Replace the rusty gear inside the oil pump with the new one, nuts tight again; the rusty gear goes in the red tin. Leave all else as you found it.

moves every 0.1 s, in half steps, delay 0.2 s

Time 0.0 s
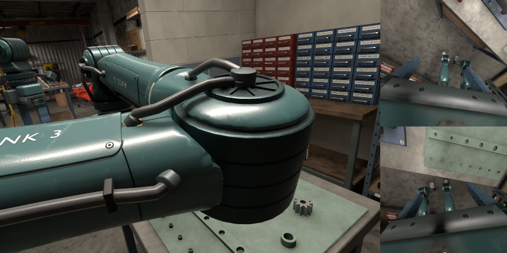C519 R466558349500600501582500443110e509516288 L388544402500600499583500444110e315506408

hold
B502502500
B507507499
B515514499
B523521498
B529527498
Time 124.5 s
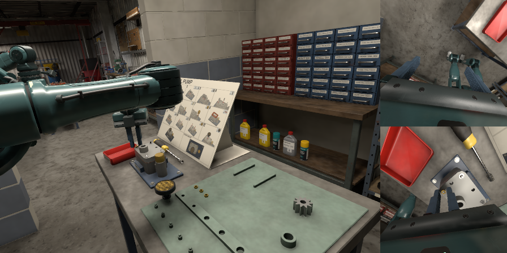C519 R445577433499600501600501503017e485516368 L356544456500600499582500442110e284510445

R500500500498618500500e500494500
R500500500500622500500
R500500500500624500500
R500500500500624502500
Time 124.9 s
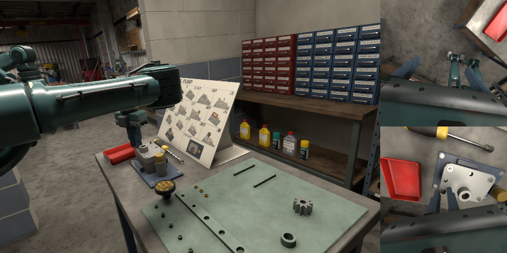C519 R445577433500600501580501441017e485516369 L356544456500600499582500442110e284510445

R500500500500624502500
R500500500500624500500
R500500500500624500500
R500500500500624500500
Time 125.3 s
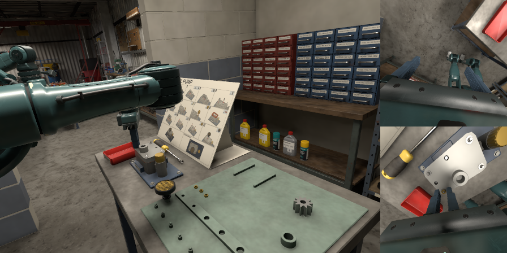C519 R445577433499600501503501400017e485516369 L356544456500600499582500442110e285510445

R500500500500624500500
R500500500500624502500
R500500500500624502500
R500500498500624500500
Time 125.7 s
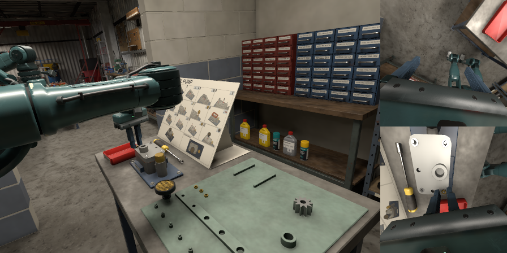C519 R445577433500600501424501435017e485517369 L356544456500600499582500442110e285510445

R500500500500624500500
R500500500500624500500
R500500500500624502500
R500500500500624502500
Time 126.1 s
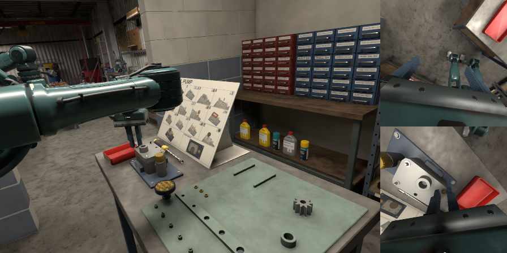C519 R445577433500600501402499519017e485517368 L356544456500600499582500442110e285510445

R500500500500624500500
R500500500500624500500
R498500500500622500500
R500500500500620502500
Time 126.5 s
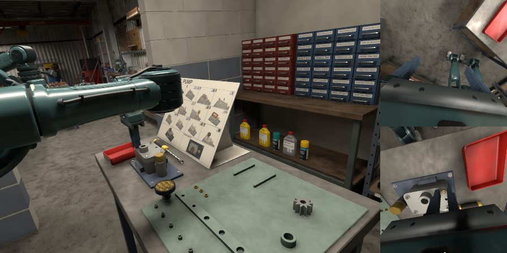C519 R445577433500600501454499589017e485518368 L356544456500600499582500442110e285510445

R500500500498608502500
R500500500498588500500
R500500500500552500500
hold
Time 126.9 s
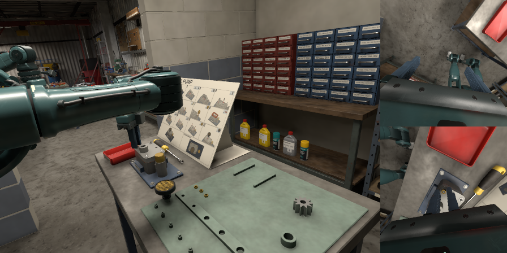C519 R445577433499600501533499594017e485519368 L356544456500600499582500442110e285510445

hold
hold
R498502500
R498504500
hold
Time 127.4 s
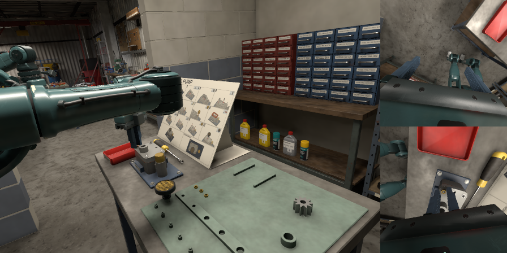C519 R445577433500600501547499588017e485519368 L356544456500600499582500442110e285510445

R500502500500500500483
R500500500
hold
hold
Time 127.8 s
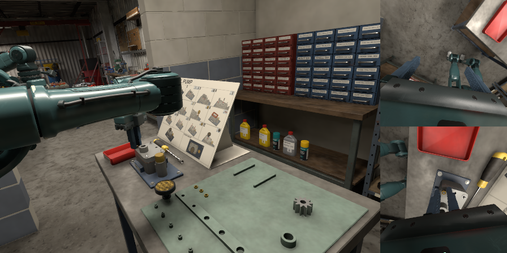C519 R445577433499600501547499588016e485520368 L356544456500600499582500442110e285510445

R500500500500492500500
R500500500500450500500
R500498500500404500500e498488504
R500498500500382498500
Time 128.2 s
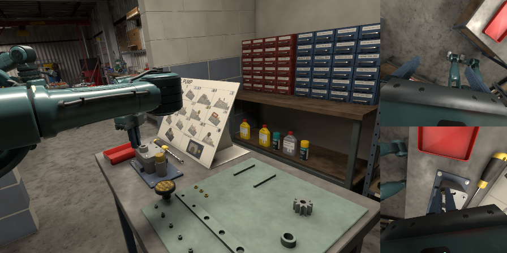C519 R445577434499600501545499589009e485520368 L356544456500600499582500442110e285510445

R500498500500378498500
R500498500502376498500
R500498500502376500500
R500498500500376500500
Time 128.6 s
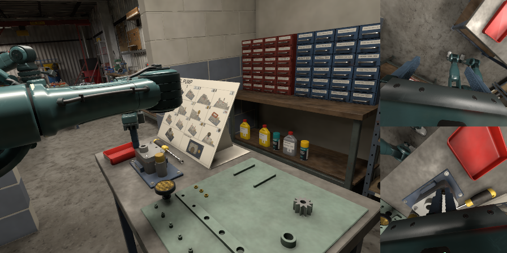C519 R445577433500600501470499595009e485518369 L356544456500600499582500442110e285510445

R500498500500376500500
R500498500500376500500
R500498500500376500500
R500498500502376500500
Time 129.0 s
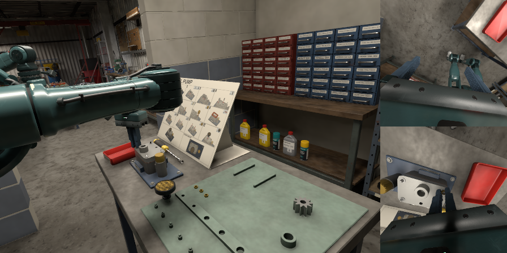C519 R445577433500600501407499536009e485518369 L356544456500600499582500442110e284510445

R498498500502376500500
R498498500500376500500
R498498500500376498500e500490500
R498498500500376498500
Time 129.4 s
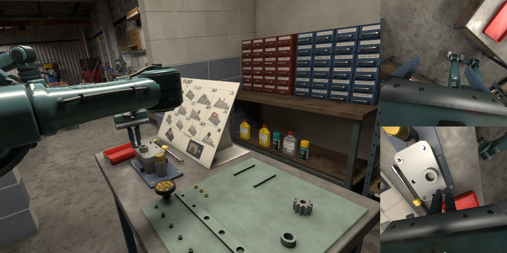C519 R445577433499600501414500450009e485518368 L356544456500600499582500442110e284510445

R498498500500376500500
R498498500500376500500
R498498500500376500500
R498498500500376500500
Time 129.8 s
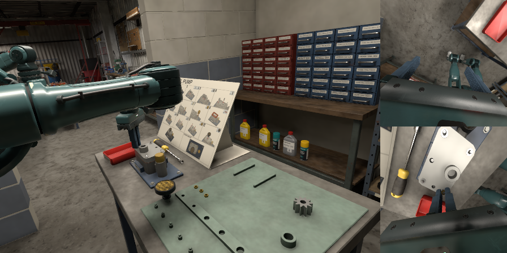C519 R445577433500600501485501401009e485517369 L356544456500600499582500442110e284510445

R498498500500376500500
R498498500500376500500
R498498500500380500500
R498498498500394500500
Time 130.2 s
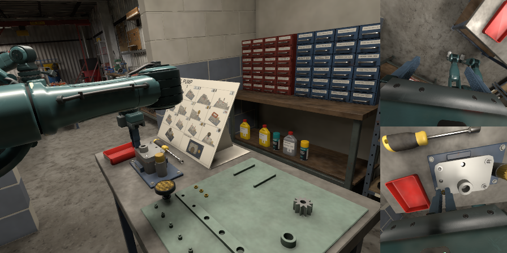C519 R445577434500600501568501427009e485517369 L356544456500600499582500442110e284510445

R498498498500412500510
R498498498500448500508
R500500500500480500500
hold
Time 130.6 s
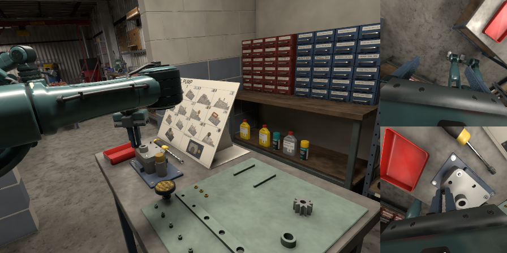C519 R445577434499600501600501495011e485517369 L356544456500600499582500442110e284510445

R502502500500508500500
R500500498500552500500e502492498
R500500500500596500500
R500500500500618500500
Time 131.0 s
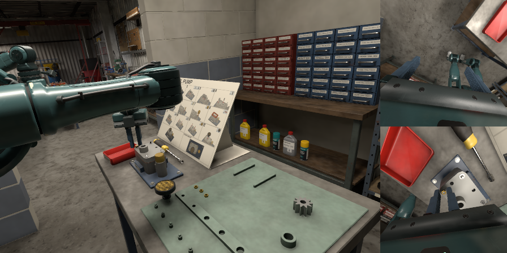C519 R445577434499600501600501502017e485517369 L356544456500600499582500442110e284510445

R500500500500624500500
R500500500500624502500
R500500500500624502500
R500500500500624502500
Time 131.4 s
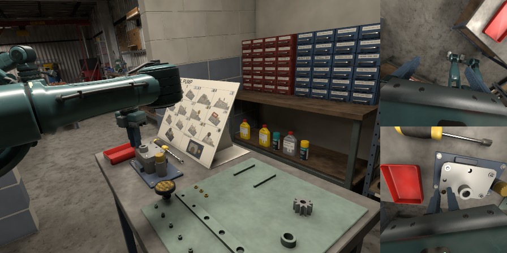C519 R445577433500600501573501432017e485516369 L356544456500600499582500442110e284510445

R500500500500624500500
R500500500498624500500
R500500500500624502500
R500500500500624502500
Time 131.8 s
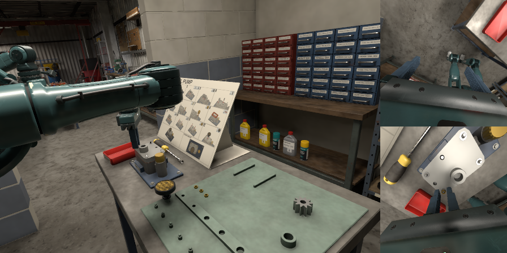C519 R445577433500600501492501400017e485517369 L356544456500600499582500442110e284510445

R500500500500624500500
R500500500500624500500
R500500500500624500500
R500500500500624502500
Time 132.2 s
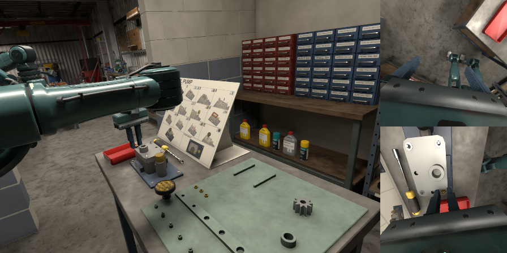C519 R445577433499600501417500444017e485517369 L356544456500600499582500442110e284510445

R500500500500624502500
R500500500500624500500
R500500500500624500500
R500500500500622500500
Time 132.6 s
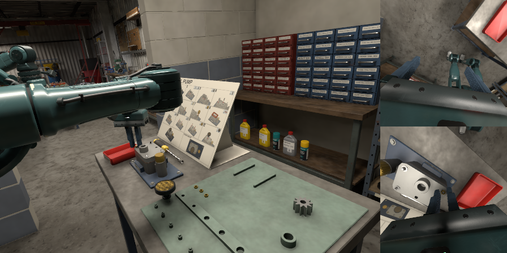C519 R445577433499600501405499530017e485518368 L356544456500600499582500442110e284510445

R500500500500624502500e500498500
R500500500500624502500
R500500500500622502500
R500500500498608500500
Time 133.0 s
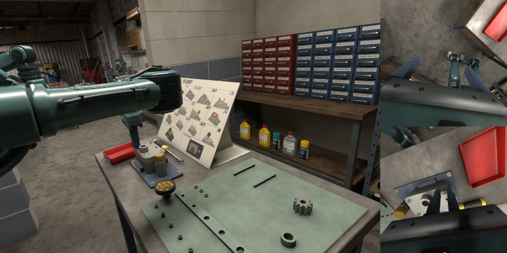C519 R445577433500600501464498593017e485518368 L356544456500600499582500442110e284510445

R500500500498586500500
R500500500500550500500
R500500500500520500500
hold
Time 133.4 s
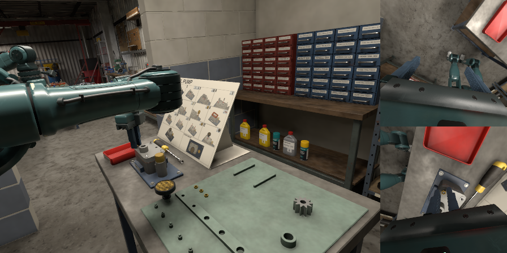C519 R445577434500600501539499592017e485519369 L356544456500600499582500442110e284510445

hold
R500500500500498500483
hold
hold
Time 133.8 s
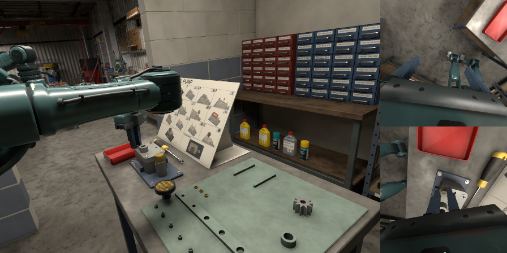C519 R445577434500600501547499588017e485519369 L356544456500600499582500442110e284510445

hold
R500500498500492500500
R500500498500450500500
R500500498500406500500
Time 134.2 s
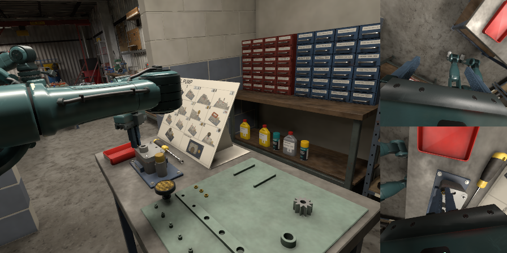C519 R445577434500600501546499589009e485519369 L356544456500600499582500442110e284510445

R500500500500382500500
R500500500500376498500
R500500500500376498500
R500500500500376498500
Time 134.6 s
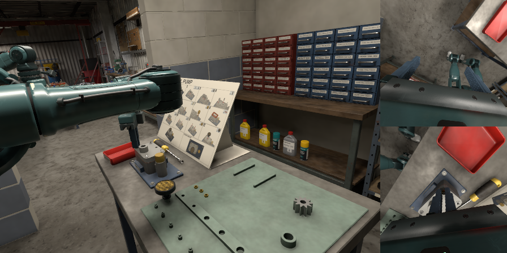C519 R445577433499600501492499600009e485519368 L356544456500600499582500442110e284510445

R500500500500376500500
R500500500500376500500
R500500502500376500500
R500500502500376500500
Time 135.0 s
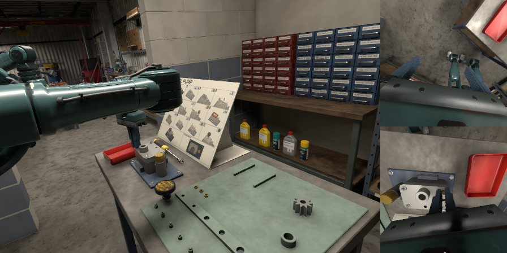C519 R445577433500600501417499556009e485518369 L356544456500600499582500442110e284510445

R500500502502376500500
R498500502502378500500e502492498
R498500502502376500500
R498500502500376500500
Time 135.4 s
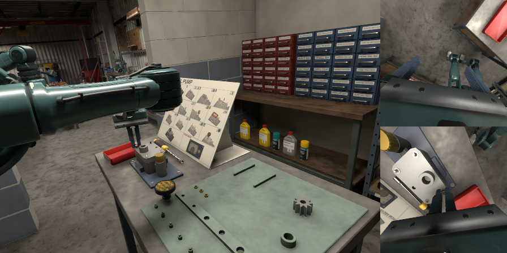C519 R445577433500600501405500470009e485518369 L356544456500600499582500442110e284510445

R498500500500376500500
R498500500500376500500
R498500500500376500500
R498500500500376500500
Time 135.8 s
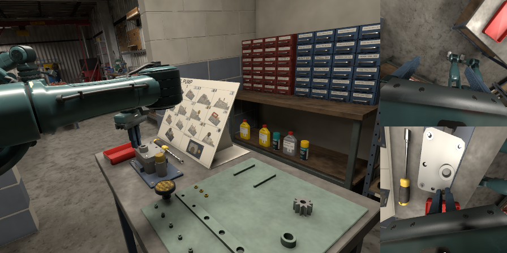C519 R445577433500600501464501407009e485517369 L356544456500600499582500442110e284510445

R498500500500376500500
R498500500500376500500
R498500498500376500500
R498500498500378500500
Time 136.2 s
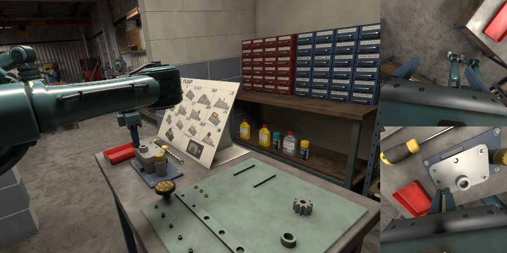C519 R445577434500600501550501413009e485517369 L356544456500600499582500442110e284510445

R498500498500392500500
R498500498500414500510
R498500498500450500508
R500500500500480500500
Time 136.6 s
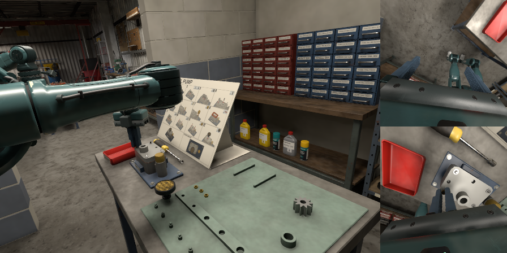C519 R445577434499600501598501481009e485516369 L356544456500600499582500442110e284510445

hold
R500500500500508500500
R500500500500552500500
R500500500500596500500e498492504
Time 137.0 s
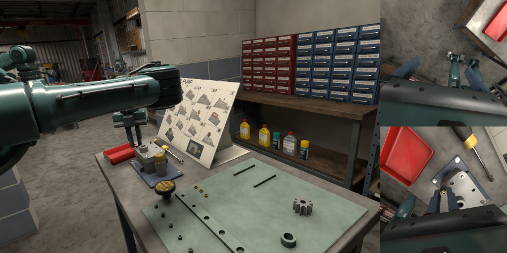C519 R445577434499600501600501504017e485516369 L356544456500600499582500442110e284510445

R500500500500620500500
R500498500500622500500
R500498500500624502500
R500500500500624502500
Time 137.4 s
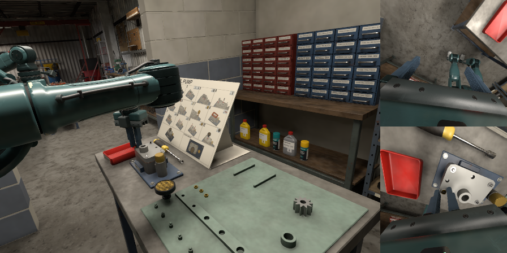C519 R445577433500600501586501450017e485516369 L356544456500600499582500442110e285511445

R502500500500624502500
R502500500500624500500
R500500500500624500500
R498500500500624502500
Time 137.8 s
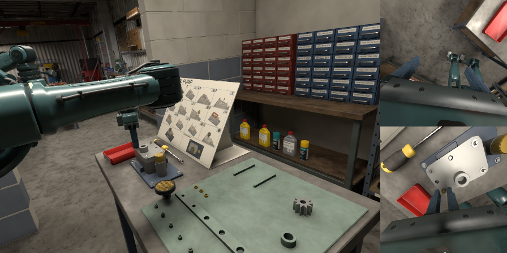C519 R445577434499600501515501401017e485516369 L356544456500600499582500442110e285510445

R500500500500624502500
R502500500500624500500
R500500500500624500500
R498500500500624502500
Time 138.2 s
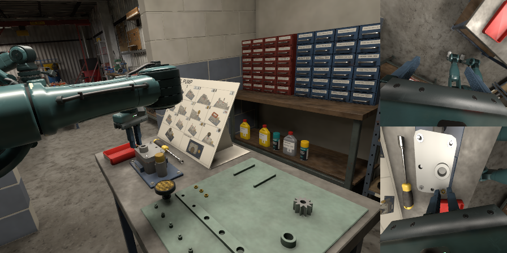C519 R445577433499600501432500427017e485517369 L356544456500600499582500442110e285510445

R500500500500624502500
R500500500500624500500
R500502500498624500500
R500502500500622502500
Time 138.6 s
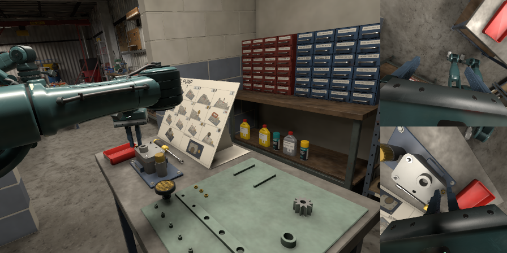C519 R445577434499600501400499508017e485517368 L356544456500600499582500442110e285510445

R500500500500624502500
R500498500500624500500
R500500500500624500500
R500500500500620500500
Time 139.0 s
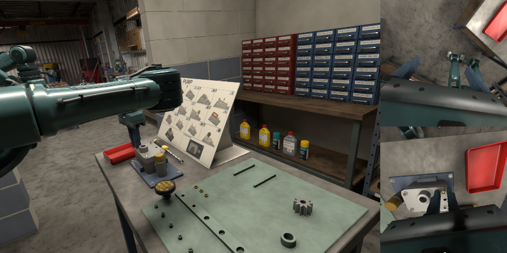C519 R445577433499600501444498583017e485518368 L356544456500600499582500442110e285510445

R500500500500608502500
R500500500500588502500
R500500500498552500500
hold
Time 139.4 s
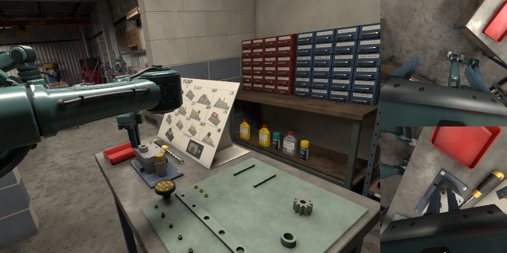C519 R445577434500600502525499597017e485519368 L356544456500600499582500442110e285510445

R500500500500502500500
hold
R500500500500500500483
hold
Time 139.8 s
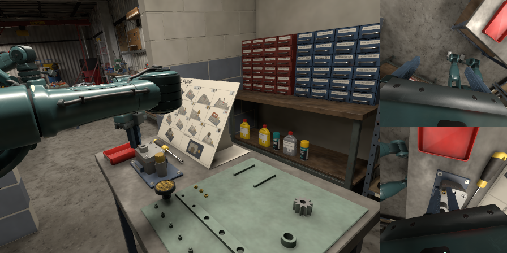C519 R445577434500600501547499588017e485519369 L356544456500600499582500442110e285510445

hold
hold
hold
hold
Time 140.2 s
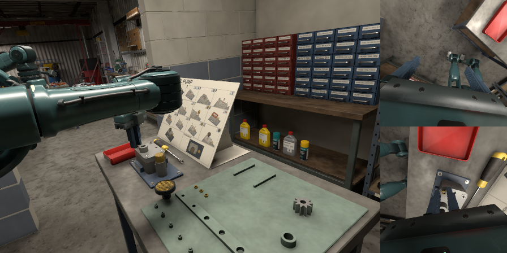C519 R445577434500600501547499588017e485519369 L356544456500600499582500442110e285510445

hold
hold
R500500498500492500500
R500500498500450500500
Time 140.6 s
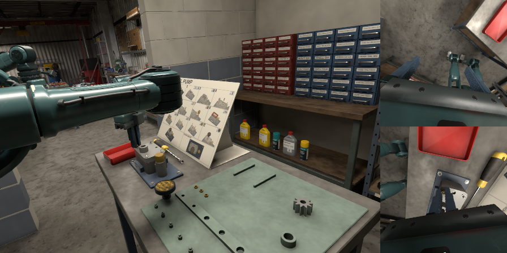C519 R445577434500600501547499588009e485519369 L356544456500600499582500442110e285510445

R500500498500404500500
R500500500500382500500e500492500
R500500500500378498500
R500500500502376498500
